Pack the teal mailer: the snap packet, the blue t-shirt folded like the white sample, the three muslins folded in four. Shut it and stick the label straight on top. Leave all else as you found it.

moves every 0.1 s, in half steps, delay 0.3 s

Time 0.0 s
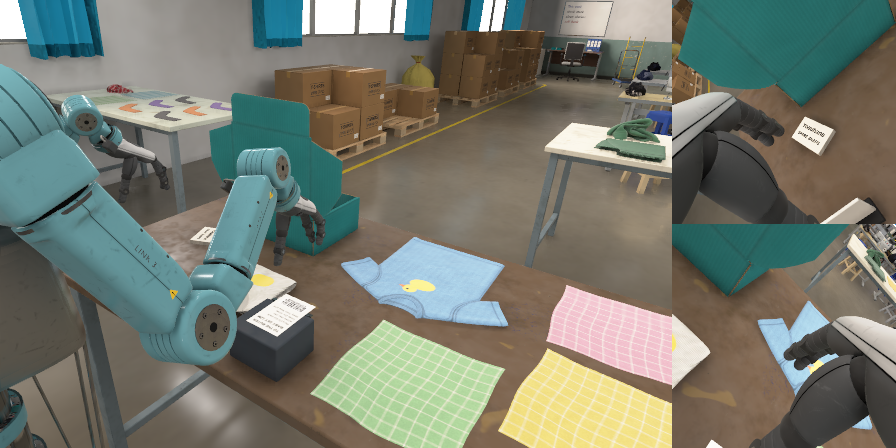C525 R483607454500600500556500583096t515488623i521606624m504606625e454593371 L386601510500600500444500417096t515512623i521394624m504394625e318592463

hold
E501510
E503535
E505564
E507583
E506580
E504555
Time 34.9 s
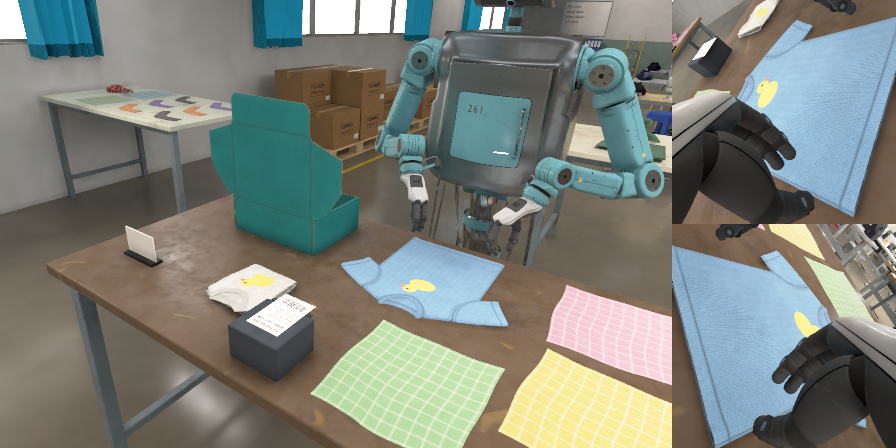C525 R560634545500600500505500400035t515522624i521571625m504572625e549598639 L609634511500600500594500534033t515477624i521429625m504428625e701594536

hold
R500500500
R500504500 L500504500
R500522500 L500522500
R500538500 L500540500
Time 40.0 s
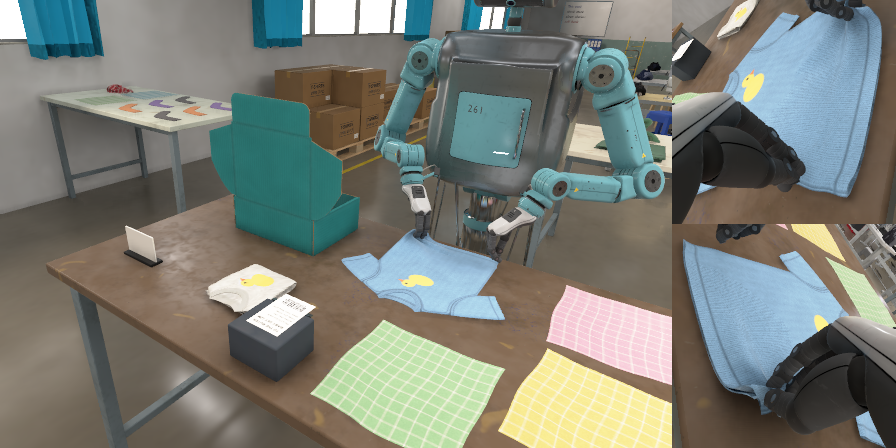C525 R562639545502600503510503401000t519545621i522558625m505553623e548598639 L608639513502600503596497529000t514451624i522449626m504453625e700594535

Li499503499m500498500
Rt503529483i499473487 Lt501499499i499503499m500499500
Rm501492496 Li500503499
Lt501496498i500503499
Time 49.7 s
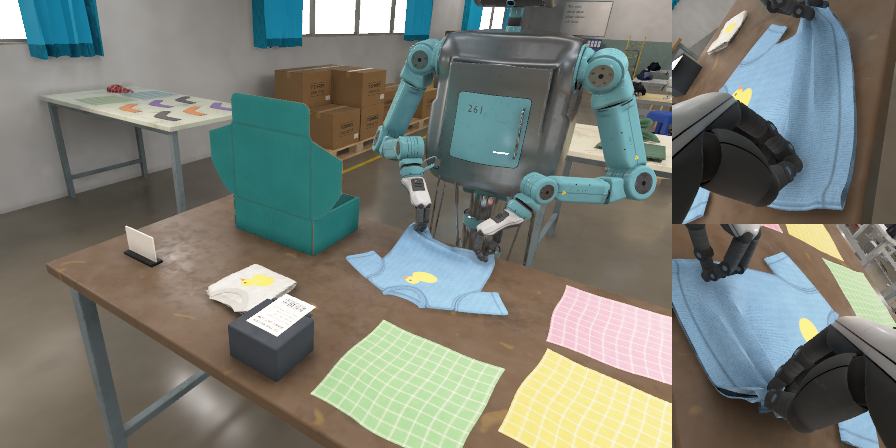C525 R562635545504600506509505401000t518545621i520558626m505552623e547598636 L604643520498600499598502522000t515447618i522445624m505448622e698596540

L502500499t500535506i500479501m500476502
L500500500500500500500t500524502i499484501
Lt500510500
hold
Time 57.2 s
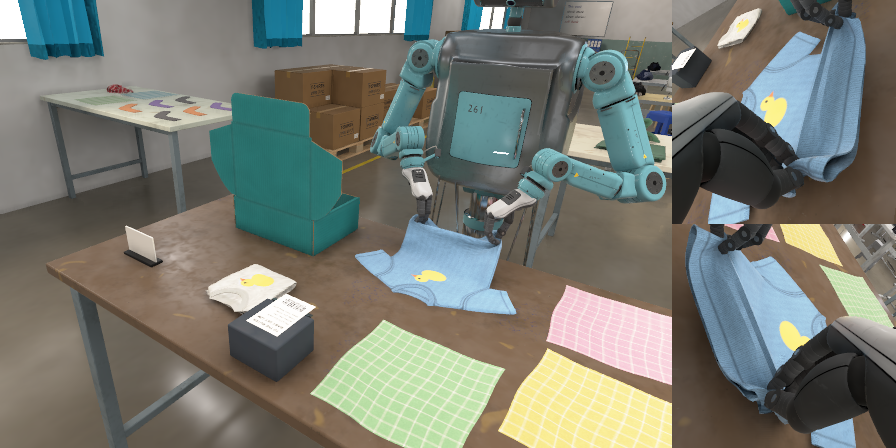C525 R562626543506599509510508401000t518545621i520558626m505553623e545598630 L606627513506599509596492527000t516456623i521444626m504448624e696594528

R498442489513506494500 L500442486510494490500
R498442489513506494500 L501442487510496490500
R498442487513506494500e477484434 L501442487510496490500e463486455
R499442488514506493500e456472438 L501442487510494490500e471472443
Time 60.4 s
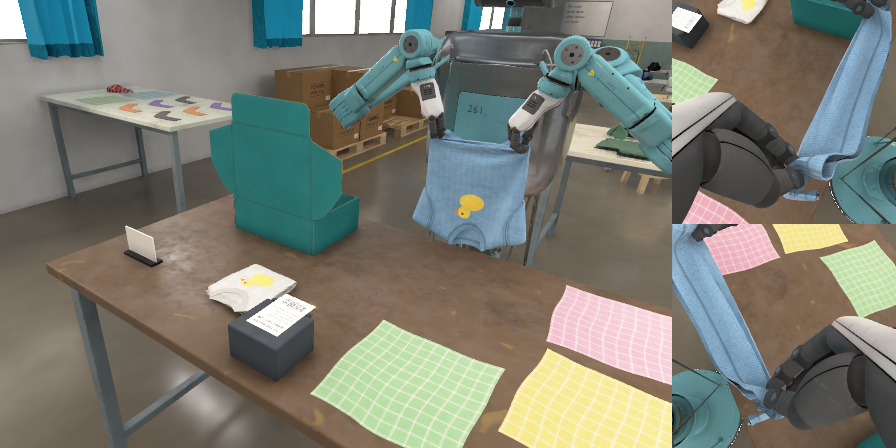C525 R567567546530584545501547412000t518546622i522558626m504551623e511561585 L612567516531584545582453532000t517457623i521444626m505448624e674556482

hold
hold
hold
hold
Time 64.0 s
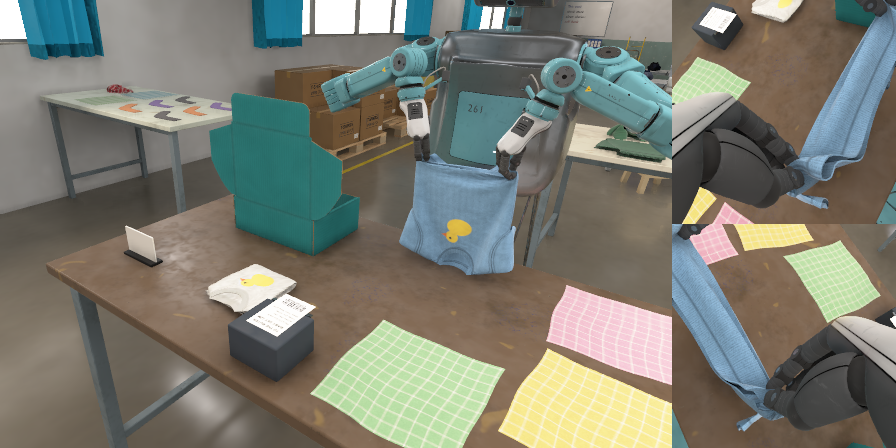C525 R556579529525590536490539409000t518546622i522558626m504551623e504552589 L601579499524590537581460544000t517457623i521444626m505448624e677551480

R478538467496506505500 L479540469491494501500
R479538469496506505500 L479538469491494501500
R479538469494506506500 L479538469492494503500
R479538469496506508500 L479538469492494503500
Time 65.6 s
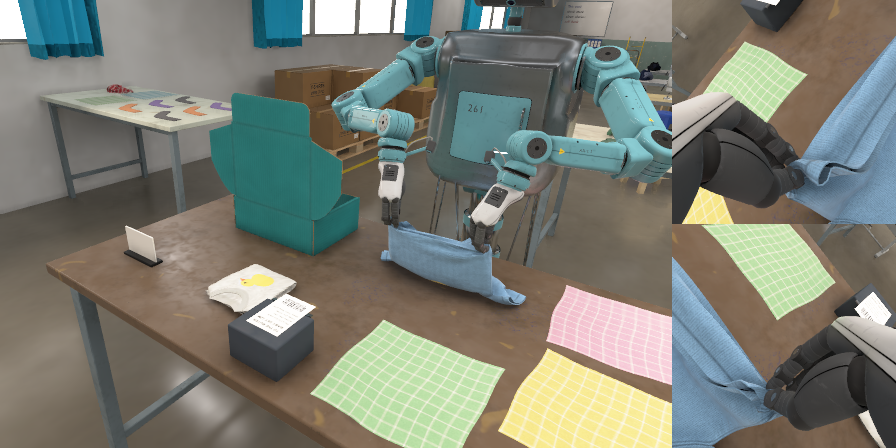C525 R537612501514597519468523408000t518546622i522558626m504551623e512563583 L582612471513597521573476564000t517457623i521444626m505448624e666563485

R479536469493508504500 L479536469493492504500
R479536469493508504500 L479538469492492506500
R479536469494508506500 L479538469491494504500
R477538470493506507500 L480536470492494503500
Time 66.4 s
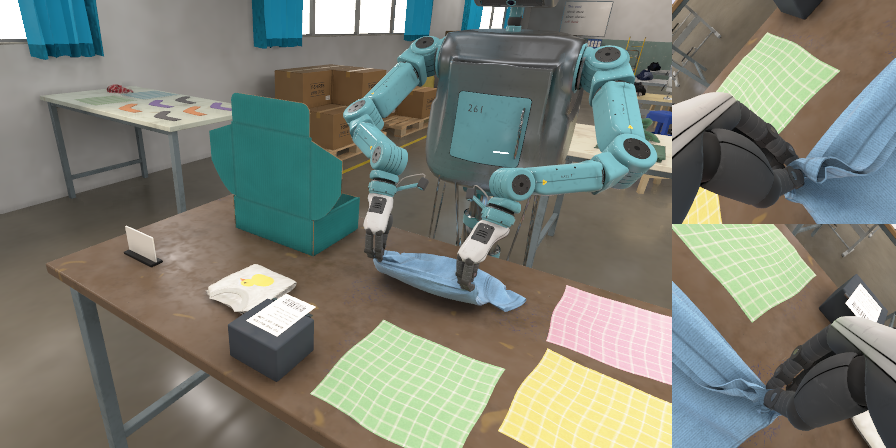C525 R528628487508599510457512411000t518546622i522558626m504551623e521567577 L573628457507599511566487574000t517457623i521444626m505448624e656568489

R480536470492508506500 L480536470493492504500
R482530474493506504500 L482530474492494506500
R484524477493504504500 L485524478493496504500
R485522478494504506500 L487522480492496503500
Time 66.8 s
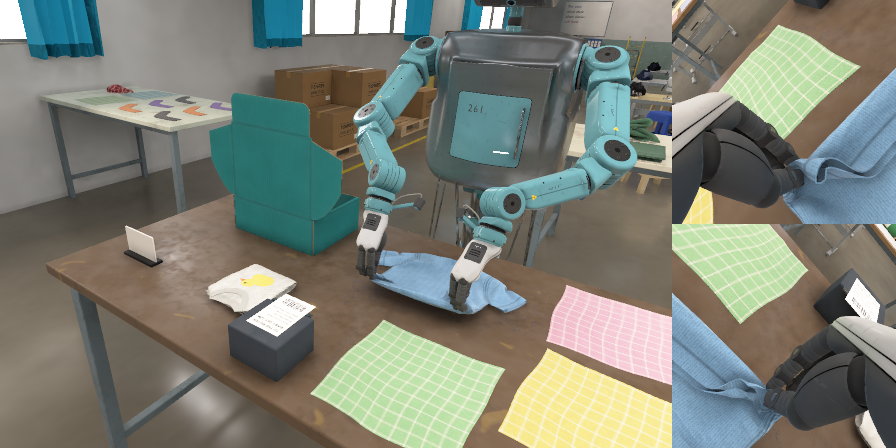C525 R523637481504600506451507413000t518546622i522558626m504551623e528569571 L568637450504600506562493578000t517456623i521444626m505448624e648570492

R485520481493506504500 L487520480492496503500
R492512488495504503500 L492512488
L499504496498498501500
hold
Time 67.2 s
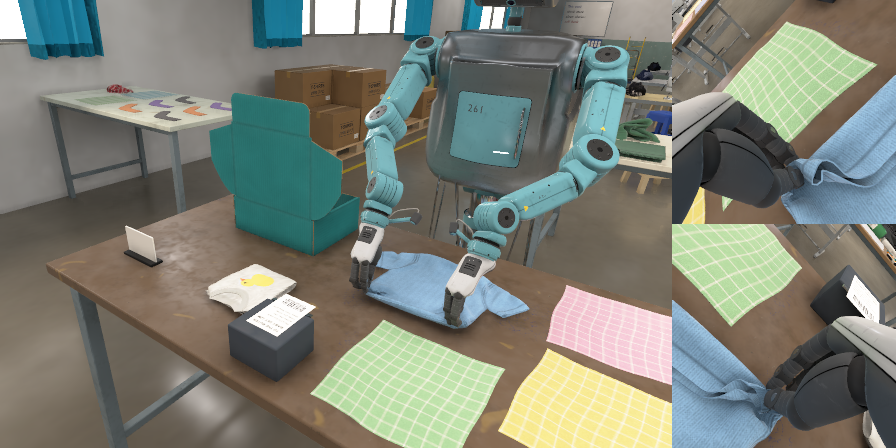C525 R520642475501600501448502414000t518546622i522558626m504551623e535568565 L565642446501600501559498580000t517456623i521444626m505448624e641570496

L500500500
hold
hold
hold
Rt502526485i498475488m501494496 L500498500t503471484i498524488m499508496
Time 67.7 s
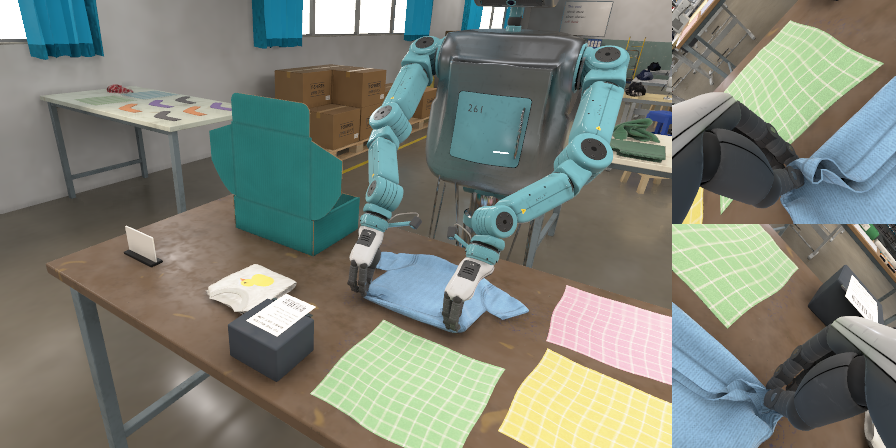C525 R519643474500600500447500415000t518546622i522558626m504551623e538568563 L564643444500600500559500581000t517456623i521444626m505448624e638570497

R497498499t499508495i499490495m500504499 L500496500t501490495i499509495m499497499
Rt497485502i500507499m500516502 Lt499513501i500491499m499485501
R500498500t497476503i500513500m500516502 Lt499522502i500484500m500484501
Rt497473503i500515500m500519502 Lt499525502i500483500m500482501
Rt499485501i500509500m500509500 Lt499515501i500489500m500491501
Rt500495500 Lt500505500i500497500
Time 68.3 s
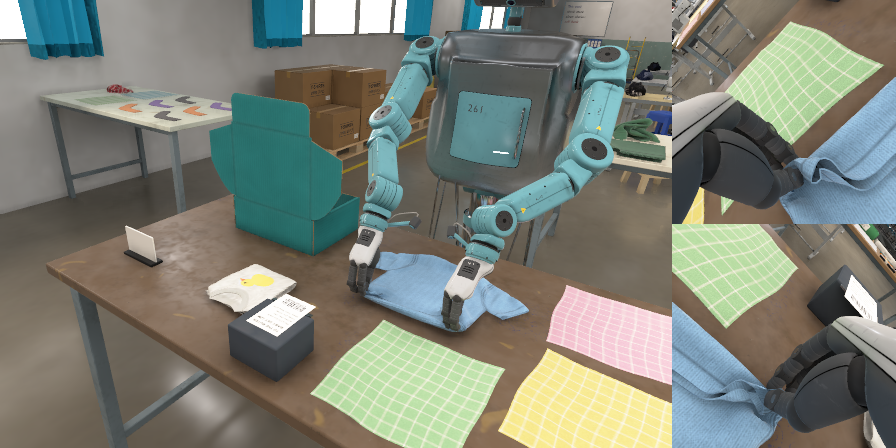C525 R519643474500600500447500415000t518544621i521559625m504556623e538568563 L564643444500600500559500581000t516457622i521443625m504444624e639570497

hold
Rt500501500m500499500 Lt500499500i500501500
hold
L498500501
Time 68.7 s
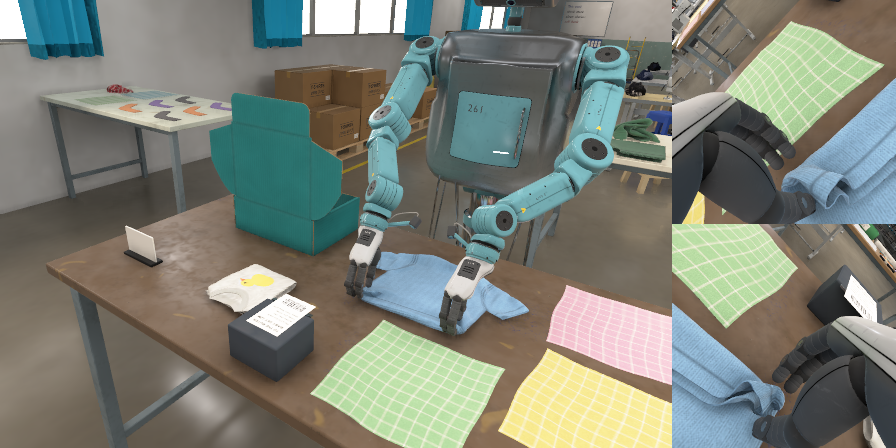C525 R519643474500600500447500415037t515521624i521572625m504573625e538568563 L564643444500600500558500581037t515479624i521427625m504428626e639570497

hold
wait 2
R498474504500498500500t500494500i500506500m500506500 L504474499500502500500t500506500i500494500m500494500
R497448509500496500500t500493500i500507500m500508500e444494531 L510450500500504500500t500507500i500493500m500493500e542490469
R496438512500496500500e439488531 L513438501500504500500e547484466
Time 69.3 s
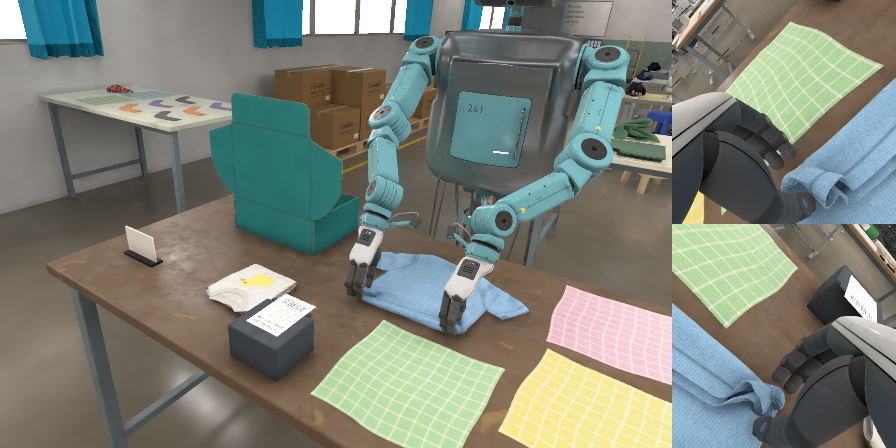C525 R519643474500600500447500415035t515522624i521572625m504572625e538568563 L564643445500600500558500581036t515479624i521428625m504428626e639570497

R501442516502494499500 L514442507500504500500
R508450533 L531450520500504500500
R515460558500496500500 L548460535501506502500
R521464570500494500500 L556466544502506499500
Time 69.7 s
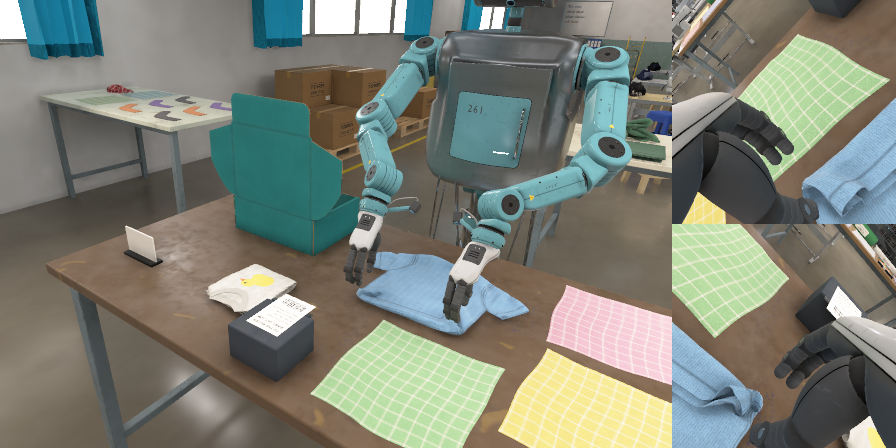C525 R519633476500600500449500414049t515515624i521579625m504579625e529567568 L565632445500600499561500580048t515485624i521422625m504421626e645568492

R521464570 L556466547502504499500
R522466568502496499500 L555466545502504499500
R522466568502494499500e462492555 L556466544502506499500e569488492
R522466568e464488554 L556466544e568484493
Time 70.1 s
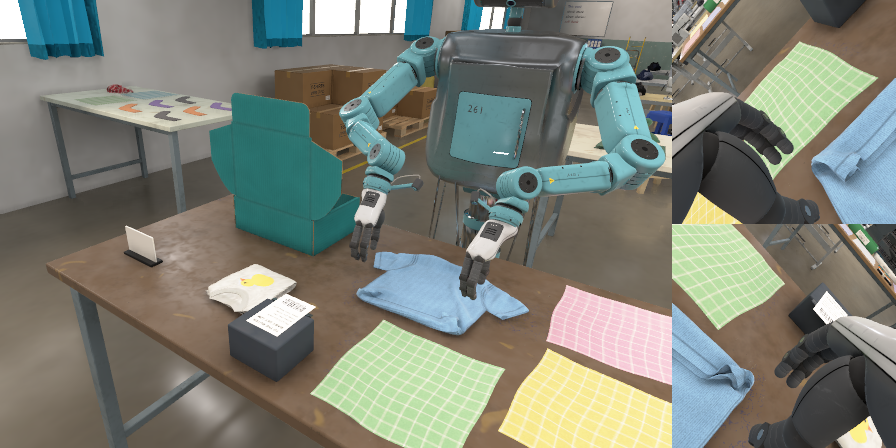C525 R522624488499600500453499412050t515515624i521579625m504580625e518567580 L575623452500600499563501577049t515485624i521421625m504421626e660568488

R520466569502496499500 L557466546500504500500e564484498
R520466569502494499500 L556468547502506499500
R522464568500494500500 L555466545502506499500
R522466568499494498500 L556466544502504499500
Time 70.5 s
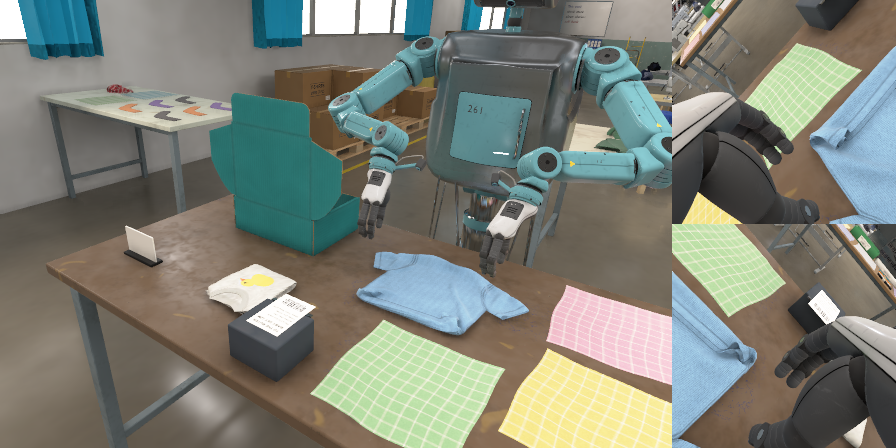C525 R526616503500600500455499411050t515515624i521579625m504580625e510566592 L587616462500600499566501575049t515485624i521421625m504421626e675566487

R519468564 L552468542500504500500
R512480540502498499500 L532482526
L511494509
R499500498 L501500497502500499500
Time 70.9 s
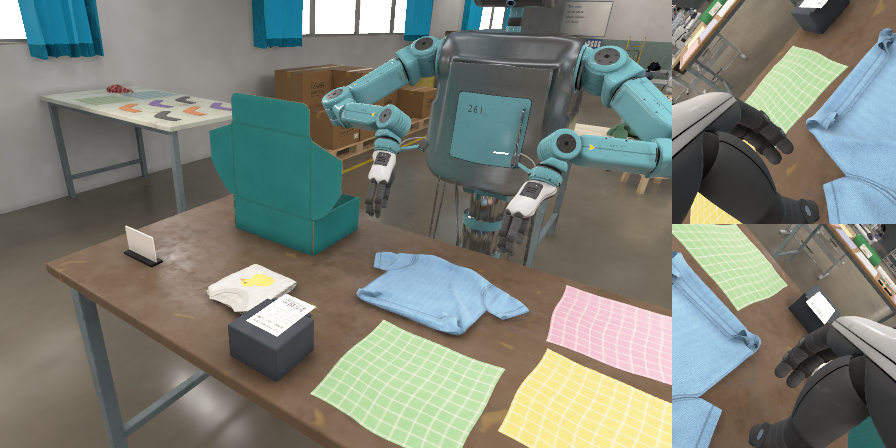C525 R530609518500600499459499409050t515515624i521579625m504580625e504564603 L599609471500600499568501573049t515485624i521421625m504421626e688563487

hold
hold
R529512493500494500500t500502500i500498500m500498500 L469512494498502501500t500497500i500503500m500503500
R558526485500488500500t500505500m500499500 L439524485498504504500t500491500i500508500m500509500
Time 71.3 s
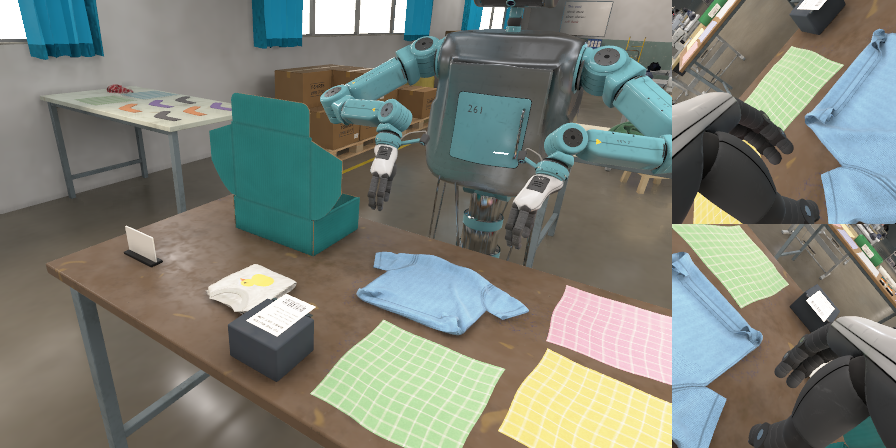C525 R532607521500600500459500409050t515515624i521579625m504580625e503563607 L602607473500600500569500572049t515485624i521421625m504421626e693561488

R569534480498486501500t501512499i499493500m500497500 L426530480498504504500t500488500i500512500m500512500
R570532482498486501500t500502500i500499500m500499500e525524466 L426528480496504505500t500489500i500512500m500513500
R571530483497486499500t500497500m500499500 L428528483495504503500t500490500i500512500m500513500
R570530482497486499500 L428528483495504503500t500490500i500510500m500506500
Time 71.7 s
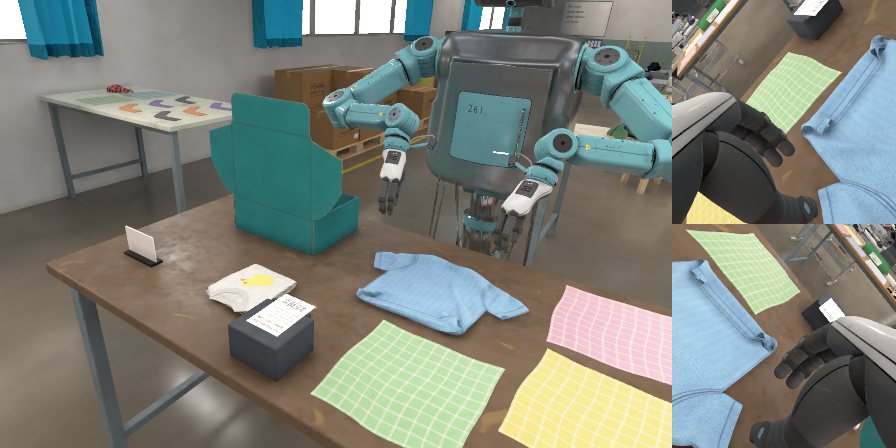C525 R539610519500600500465500406045t515518624i521577625m504578625e505565604 L594610471498600499570502571039t515480624i521426625m504426626e687564488

R570532482498486501500 L427528482494504506500t500492500i500505500m500506499e436512502
R570532482498486501500 L427528482494504506500t500497500i500504500
R568530483497486499500 L429528481496504505500i500501500m500501500
R568530483499486498500 L427528482496504505500t500493498i499507498m500503499
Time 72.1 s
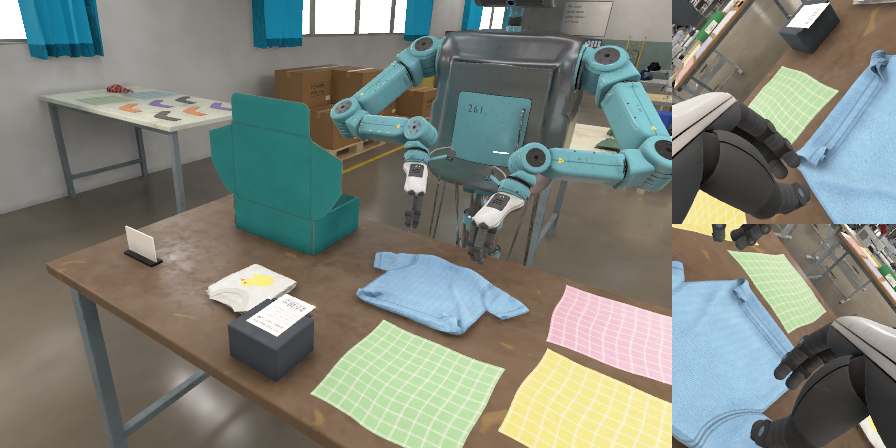C525 R554617515500600498474498403044t515518624i521577625m504577625e511571597 L578616468496600496572505569013t515468624i521440626m504439626e673568488

R568530483500486500500e536516468 L427530482496504505500t500498500i500501500m500501500
R567532481498486501500e538514467 L430532482496504505500t500495498i500504498m500502499
R558542478 L442540489t501489496i500507497m500504498
R545554477 L452552496t500502501i500498501m500500501
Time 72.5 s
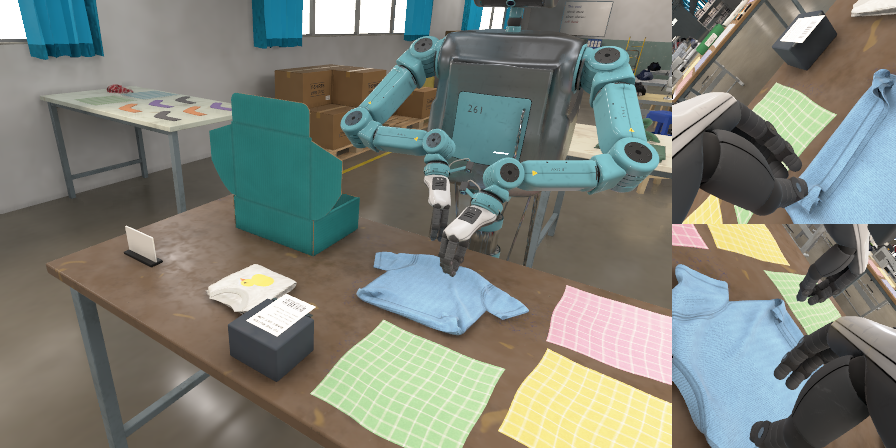C525 R569624511500600497484497401045t515517624i521577625m504577625e519577590 L562623463493600494574510566004t515463624i521445625m504442625e659570490

R539556476 L457558500498500501500m500499501
R535552476 L462554501
R523534484 L477534501
R508512494 L493512500
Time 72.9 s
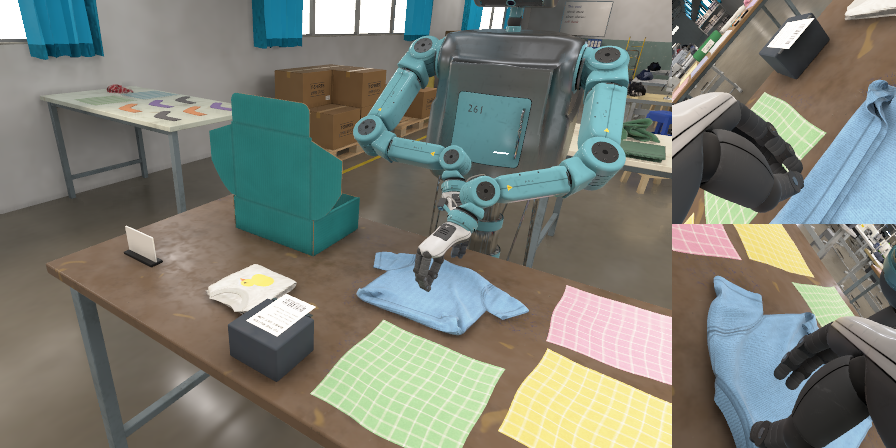C525 R580633506499600497489497401045t515517624i521577625m504577625e528581584 L550632461491599493575511565000t515460623i521446625m504444625e645572495

hold
hold
hold
hold
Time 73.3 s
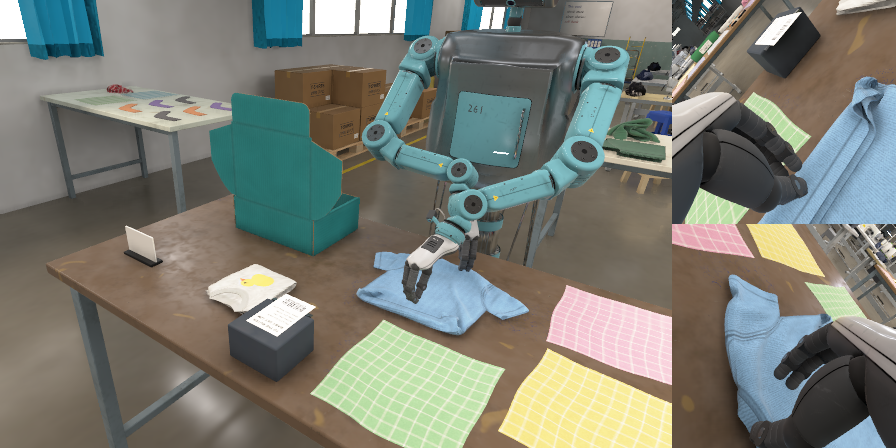C525 R584639504499600497489497401045t515517624i521577625m504577625e535584581 L546638462491599492575512565006t515464625i521443626m504443625e636572500

R501520502 L500520500
R502536503500498500500 L500536500
R502534503 L498534501
R501518502 L497518499
R501512502 L500512500
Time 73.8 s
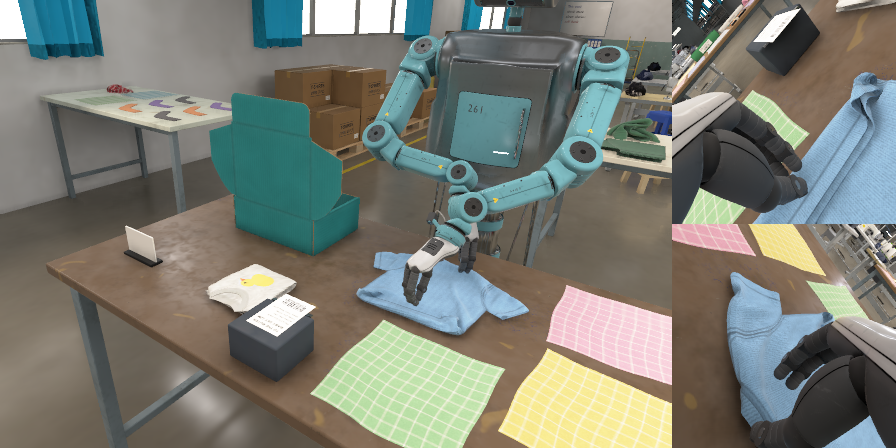C525 R584642504499600497489497401045t515517624i521577625m504577625e535584582 L546641461491599492575512565006t515464625i521443626m504443625e636573501

R500510500 L500510500
R500508500 L500508500
hold
hold
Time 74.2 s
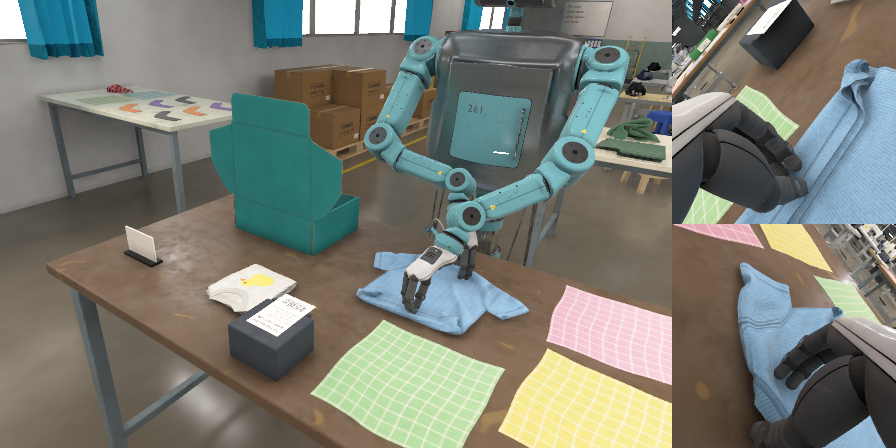C525 R585646504500600496490496401045t515517624i521577625m504577625e537586583 L546645461491599492575512565006t515464625i521443626m504443625e633574503

Rt500503500i500498500m500498500
Rt501505500m500499500
Rt501516498i499491499m500495499
Rt503528493i499484497m500492498
Rt503535488i499478494m500488497
Rt503527489i500481494m500488497
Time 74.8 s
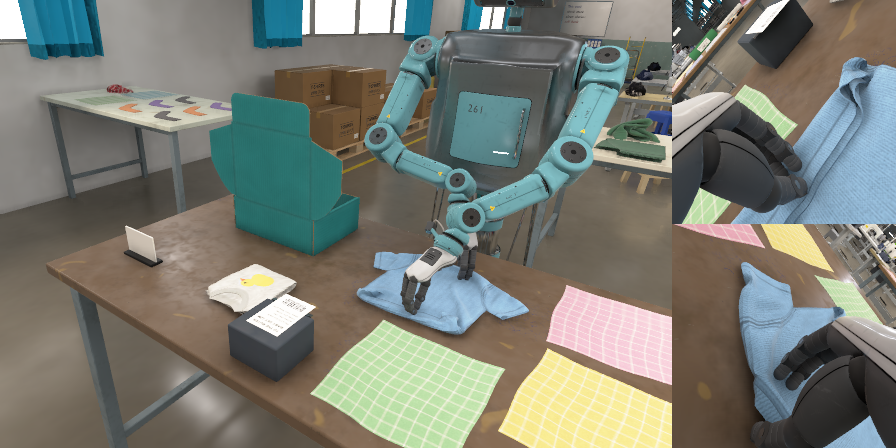C525 R585646504500600497490497401044t515517624i521576625m504576625e537586583 L546645461491599492575512565006t515464624i521443626m504443625e633574504

Rt501510497i500491498m500492499
Rt500501501i500494499
Rt500496503i500498500m500501502 Lt499500500
Rt499486505i500504501m500505502
